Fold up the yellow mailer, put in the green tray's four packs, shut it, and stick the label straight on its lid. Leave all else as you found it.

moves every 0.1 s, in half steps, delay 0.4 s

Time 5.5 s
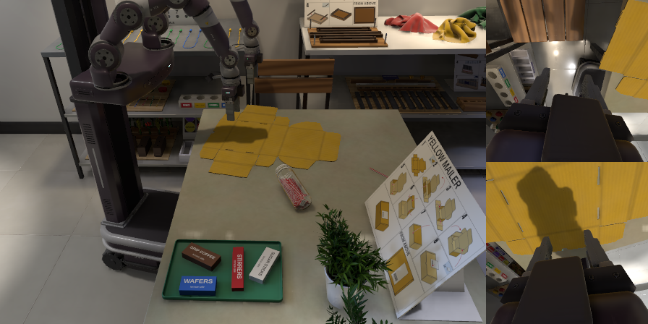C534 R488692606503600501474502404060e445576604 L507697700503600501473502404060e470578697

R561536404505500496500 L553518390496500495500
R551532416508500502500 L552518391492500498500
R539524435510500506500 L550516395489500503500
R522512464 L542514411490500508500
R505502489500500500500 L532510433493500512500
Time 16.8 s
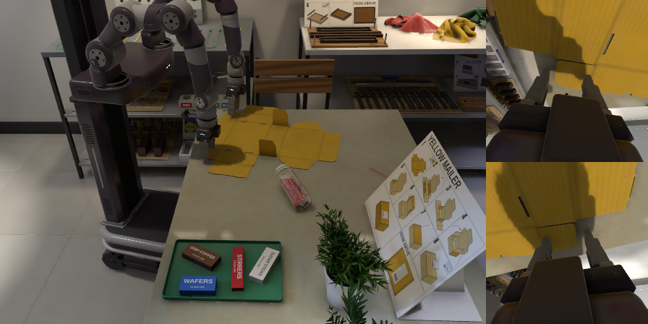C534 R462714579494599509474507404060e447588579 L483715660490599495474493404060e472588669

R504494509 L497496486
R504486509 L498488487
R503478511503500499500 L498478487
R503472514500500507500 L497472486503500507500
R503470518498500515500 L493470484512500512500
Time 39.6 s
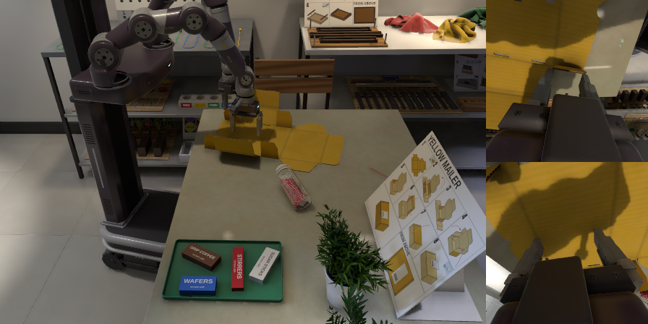C534 R498710611500600500595500470094e456597607 L484702646501600499405501531049e462578658

hold
hold
hold
hold
L496498500
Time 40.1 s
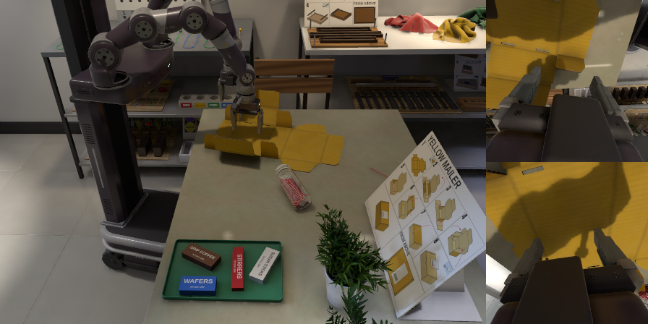C534 R499709612500600500595500470094e456597608 L485696649500600500405500531092e460574661

hold
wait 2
R498516499 L498530496500498500500
R499534497502498501500 L495560492
R500532496 L497568493500498500500
R499522497 L499560497
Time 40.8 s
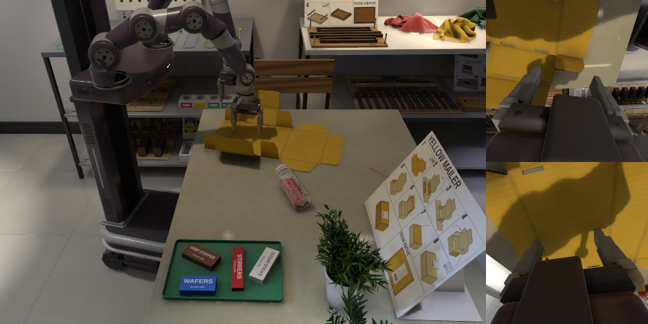C534 R499709612500600500595500470094e456597608 L485696649500600500405500531092e460574661

R497514501 L503536499
R495510501 L507512497
R496510502500500500500 L508498495
L509488496
L508480498
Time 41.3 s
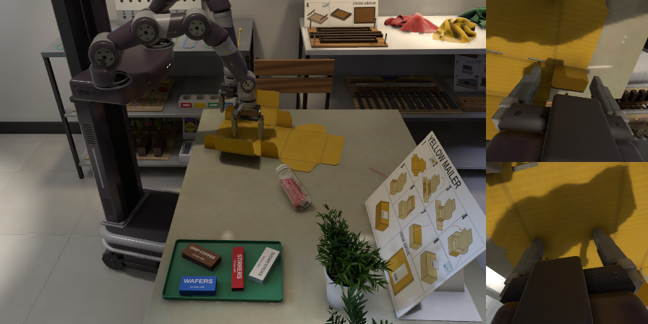C534 R499716612499600501596501471093e458602607 L485709648499600500404499529092e466585657

L511476497
L518470494
L523468493
L518478494
R495510501 L509492496
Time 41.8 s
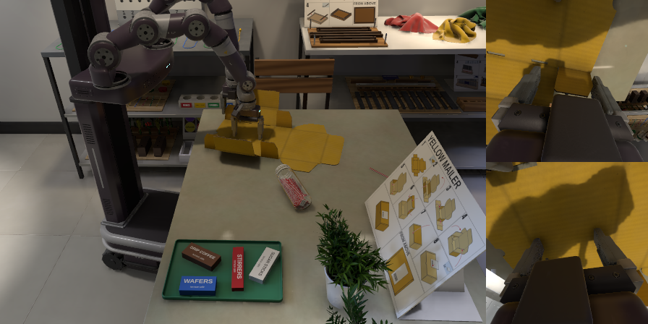C534 R499716612500600500596500470094e458603607 L487709647500600500404500529092e466585658

hold
hold
R496514500
R496518500 L505498499
L510494499
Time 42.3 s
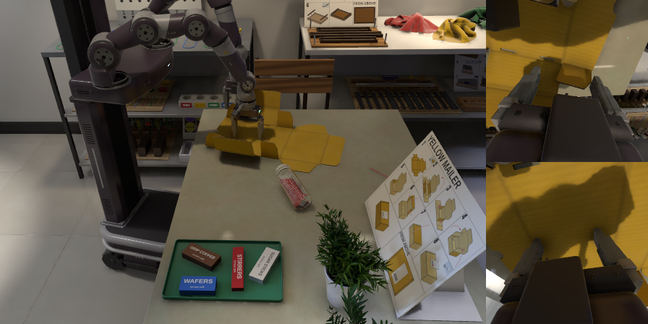C534 R499716612500600500595500470094e458603607 L490703646499600500404499529092e465582659

L516490496
L523488493
L526488492
L521494492
hold
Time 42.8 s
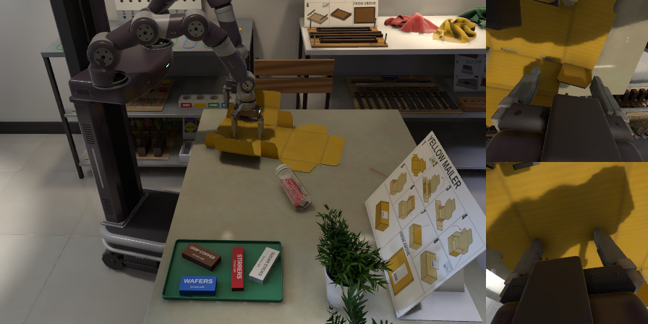C534 R499716612500600500595500470094e458603607 L490702646499600500404499529092e465581659

L509502496
hold
L509504496
L513502494
L519500493
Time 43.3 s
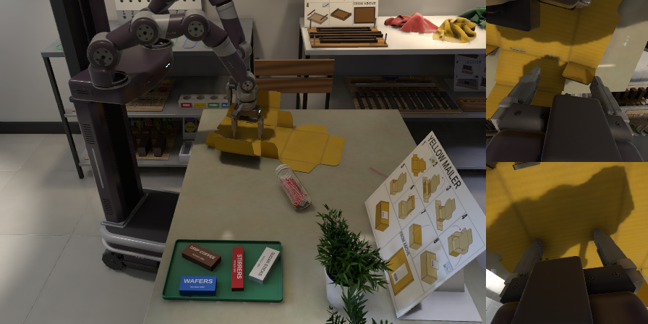C534 R499716612500600500595500470094e458603607 L493700645498600501404498529093e466581659

L521500492
L521500492
hold
L511506497
hold
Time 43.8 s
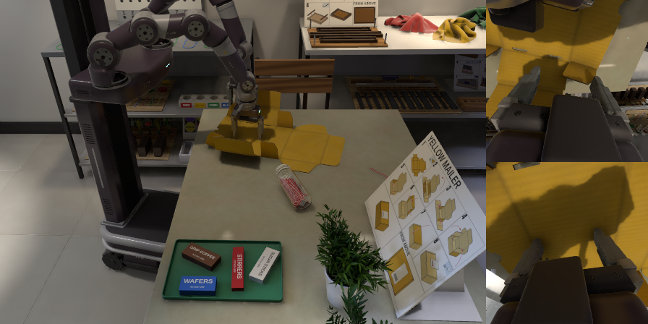C534 R499716612500600500595500470094e458603607 L494699645498600501404498529093e466581659

L509506496
L510506495
L519502493
L530500490499500495491
L535500489
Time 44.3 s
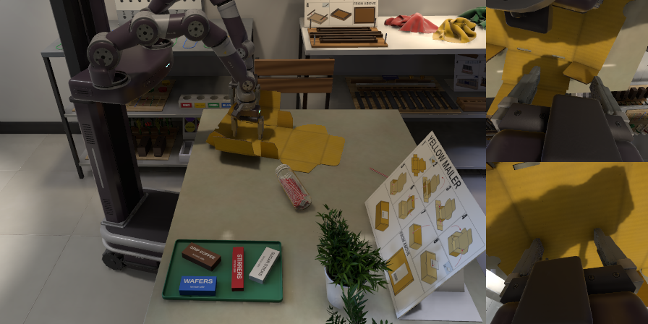C534 R499716612500600500595500470094e458603607 L496698644498600501404498529093e466581659

L536504487499500495483
L535510489
R496520500 L532514489
L520514494
hold
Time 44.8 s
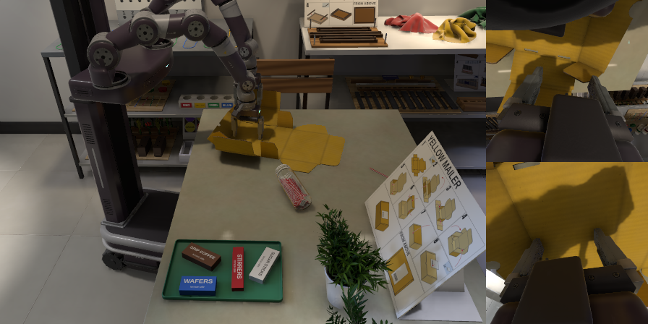C534 R499716612500600500595500470094e458603607 L500697643498600501404498529084e467581659

hold
hold
L518516494
R496518500 L533522487
R498510499 L535524489
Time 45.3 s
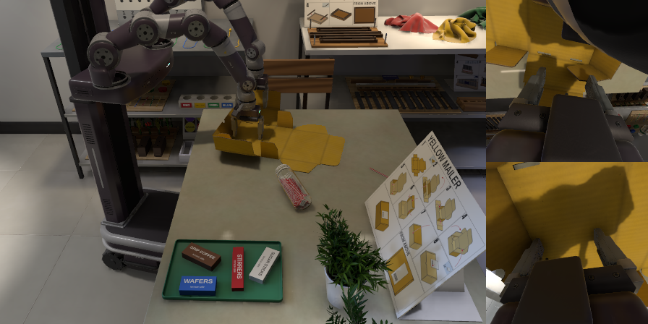C534 R499716612500600500595500470094e458603607 L507697641499600501404499529074e469584659

R501498498 L526524492
R504466498 L516520496
R503428499 L507516497
R495400501
R482394506 L495506501
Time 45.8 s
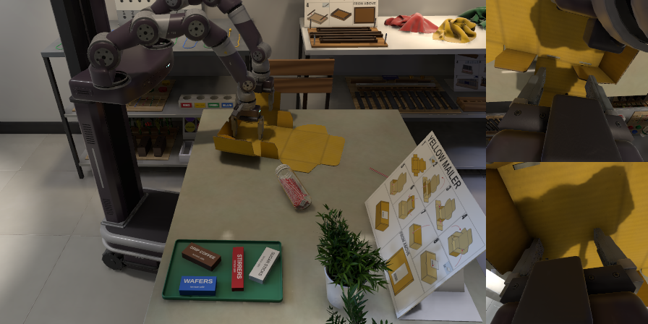C534 R499716612500600500596500470094e458603607 L513700639499600501404499529074e472589658

R446424516
R416468526499502502460
R428528522499502502460
R455572512501500503460
R478584505501500503477
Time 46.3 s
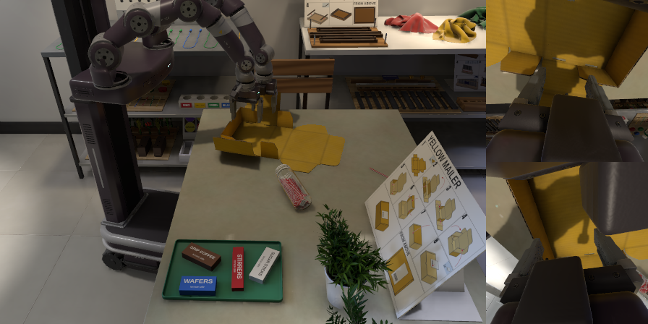C534 R497695613501600500596499470094e453587607 L515701638499600500404499529074e473592657

R492568502500502500460
R496538500500500500462
hold
R498504499501500498500
hold
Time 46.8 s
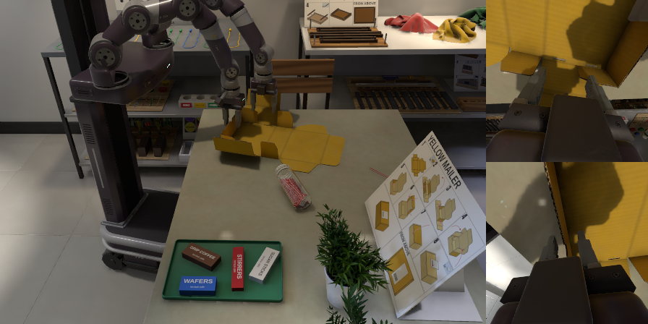C534 R484708617499600500595501469023e451587611 L515701638500600500404499529074e473592657

hold
L511478497
L534454490500500500519
L565462481
L583490475500502500500
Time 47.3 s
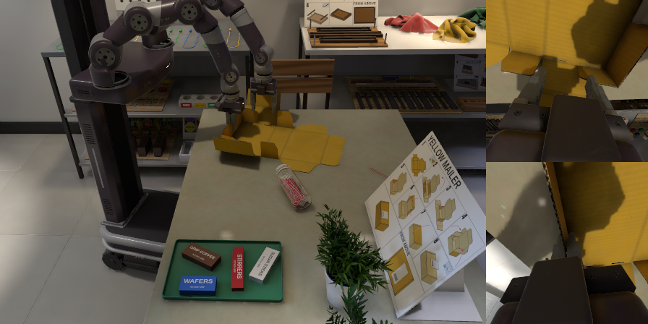C534 R484710617500600500595500469007e452591611 L515701638500600500404500529073e473592657

L570522477
L551546482
R498506499 L532560489
R498510499e501508498 L512568496e512570496
R498512499 L498558499
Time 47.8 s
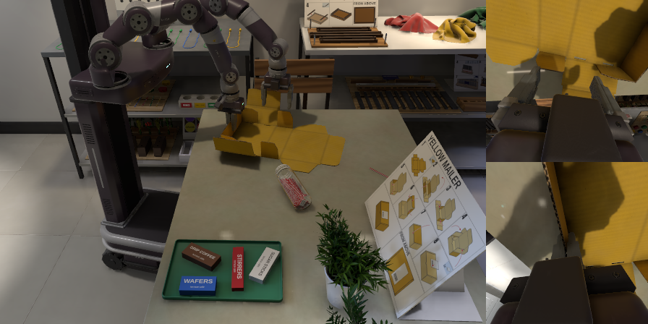C534 R484710617500600500595500469007e452591611 L530695634499600500405499530092e477597657

R498516499 L491532504
L488508504
R497516501 L489494503
L489488503
L488484504
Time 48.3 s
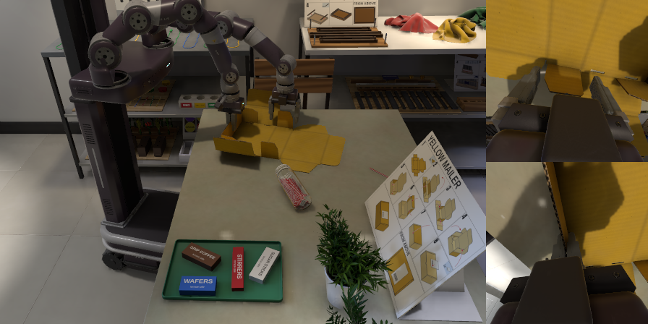C534 R484710617500600500595500469007e452591611 L535711632499600500405499530092e481618656

L485478505
L480474506
L474474508
L469476509
L471484508
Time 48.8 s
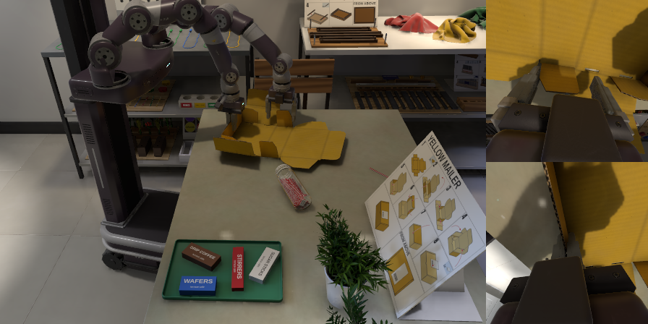C534 R484710617500600500595500469007e452591611 L532708633501600500405501530093e480612656

hold
L492500502
hold
hold
hold
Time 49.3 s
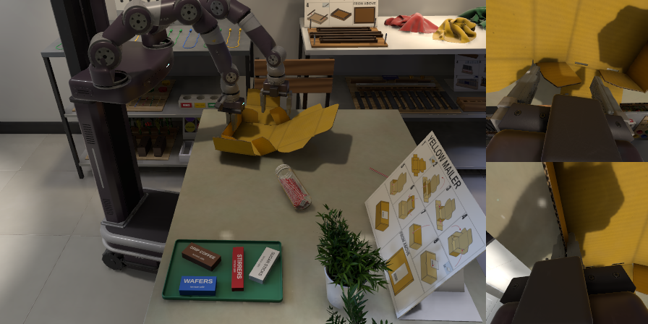C534 R484710617500600500595500469007e452591611 L527702634502600500405502530093e478600656

L477492507501502503492
L459486513501502503484
L450492514
L451502512502500504494
L458508512
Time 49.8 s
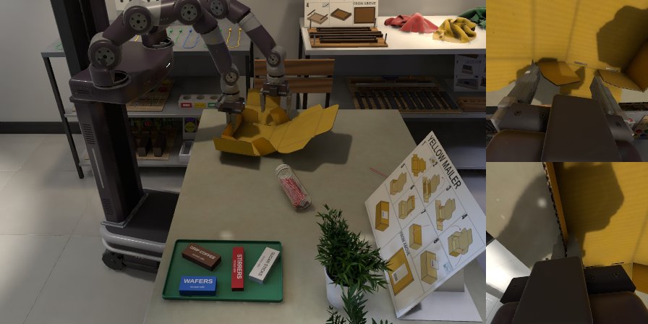C534 R484710617500600500595500469007e452591611 L527702634501600500405501530091e478600656

L462514512501500505500
L468516511
L473516509
L480516506
L485514505502500504488
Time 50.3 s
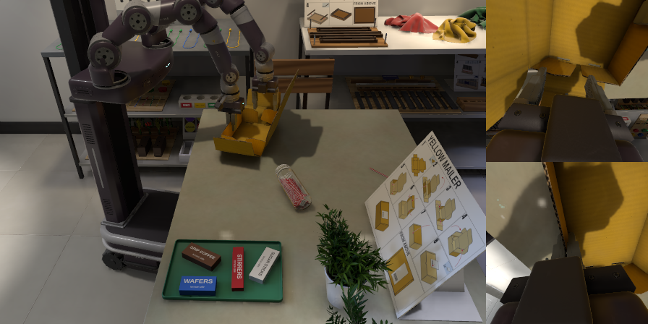C534 R484710617500600500595500469007e452591611 L516699637502600500405502530072e474590657

R498514499 L485514502
R497510501 L484514500
hold
hold
hold
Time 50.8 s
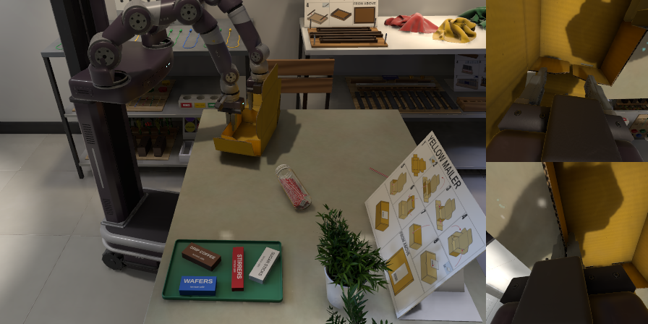C534 R484710617500600501595500469007e452591611 L511701639501600500405501530061e473588657

hold
R497510501
hold
hold
L496512500
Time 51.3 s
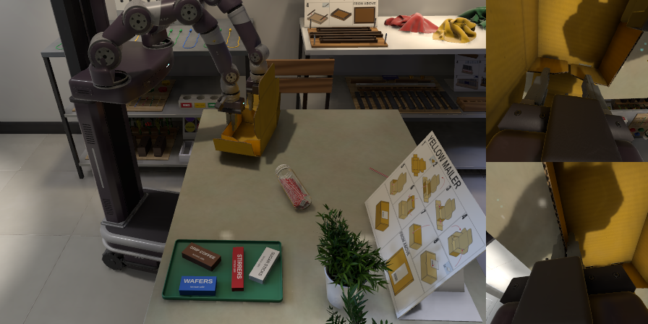C534 R484710617500600501595500469007e452591611 L511701638501600500405501530060e473588657

R497508501499500502533 L497512501
R497496501
R498476499
R498444496
R496424491
R497410477500500500500
R499404460501504498500
R502424431503526488500
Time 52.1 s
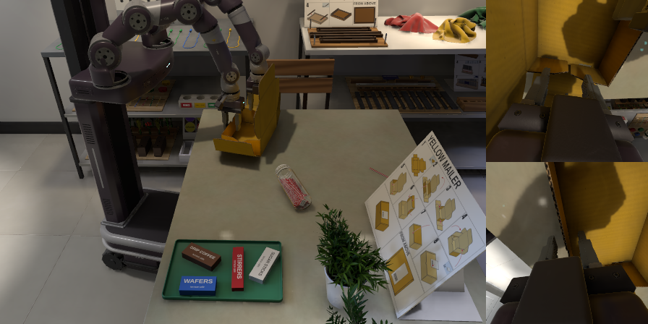C534 R484708617499600500595501469040e451589611 L511701638500600500405500530060e473588657

R503450406502548478540
R505464391502556473540
R505472388502558473540
R505480388503558472514
R505486388502558471500
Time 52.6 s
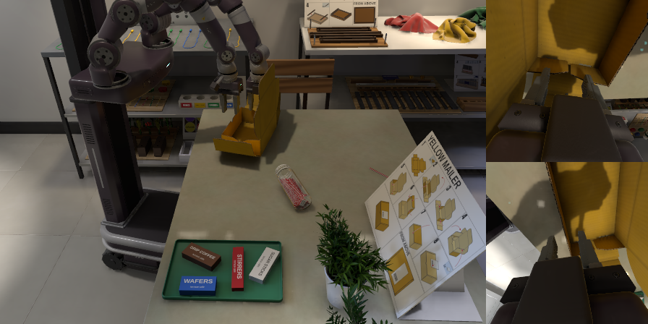C534 R484686607505600501592496461040e441571603 L511701638501600500405501530060e473588657

R504492390500554472500e469506455 Le505510496
R500500392502552473500
R499502390502550471500
R499502387503550469500
R497508409503542476500
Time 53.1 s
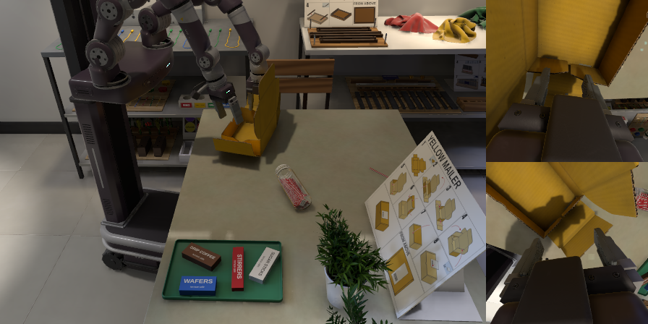C534 R485679577531595495555478419094e433564587 L511701638501600500405501530060e473588657

R498512445502528485500
R498516468503518490500
R498514476505514491500
R500514477505516491500
R501516479505514491500
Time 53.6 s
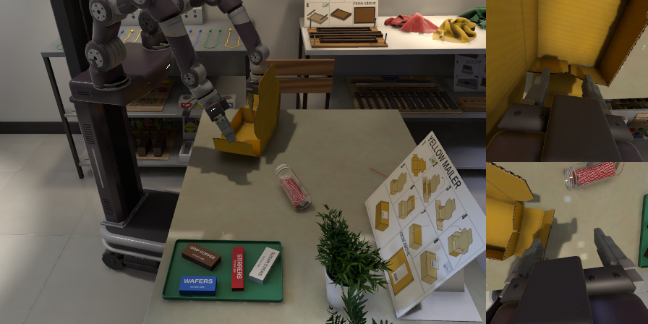C534 R486680550548585480507473404094e429569576 L511701638501600500405501530060e473588657

R499516478505514491500
R498522485510518492500
R497532493520522491500
R499536497526522488500
R500532500525520490500
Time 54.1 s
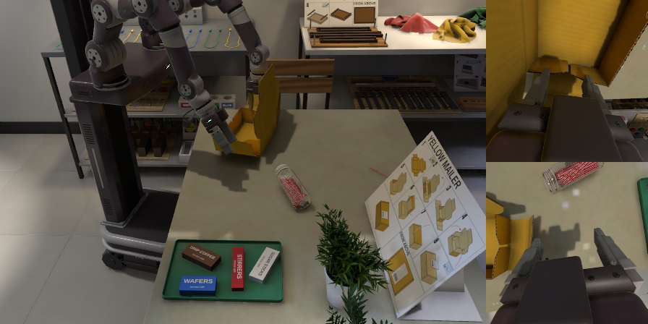C534 R486685543552582477490479403094e431574571 L511701638501600500405501530060e473588657

R500516500515512495500
R499502502
hold
hold
hold
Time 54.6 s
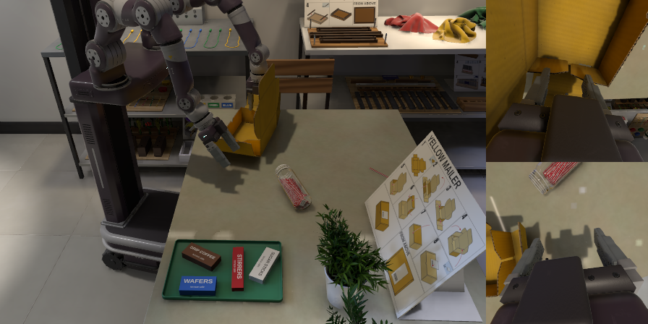C534 R486693540555581482470499404094e433581565 L511701638501600500405501530060e473588657

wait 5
R501500503
hold
hold
R502492513
R506486525
R510480534
R512474538
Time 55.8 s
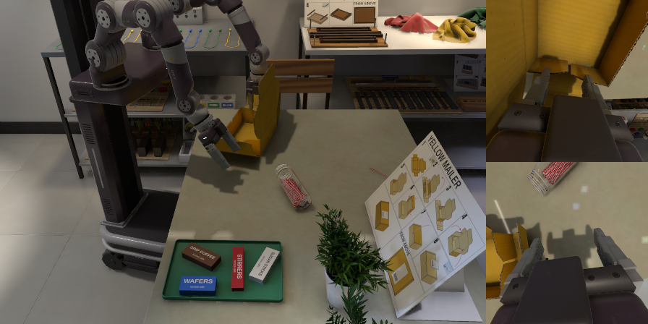C534 R486694541555581482469501405094e434582564 L511701638501600500405501530060e473588657

R513474543504500498500
R515480549509500496500
R519488558515498495500
R522498565523498493500
R522512567530500490500
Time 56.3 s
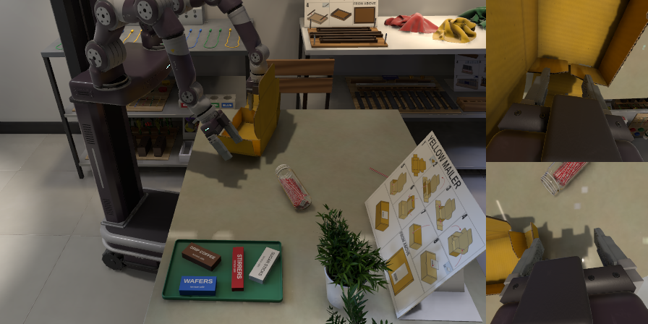C534 R488689548556581483469501405094e434578570 L511701638501600500405501530060e473588657

R521526566535500489500
R516536559535500489500
R514542553532498489500
R510538541524498491500
R507530530515498495478
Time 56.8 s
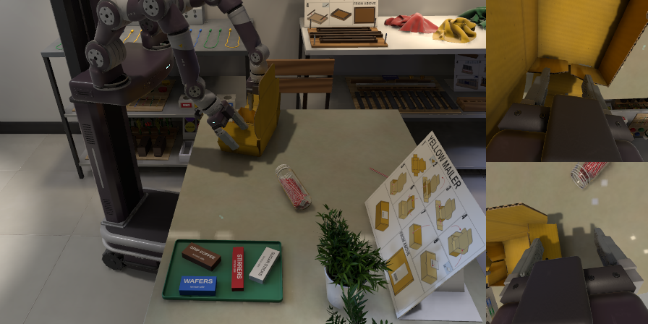C534 R494689565561579498469522407094e436577575 L511701638501600500405501530060e473588657

R507518527
R507506530500500500467
R508498533496500502500
R508496533493498503500
R504498521
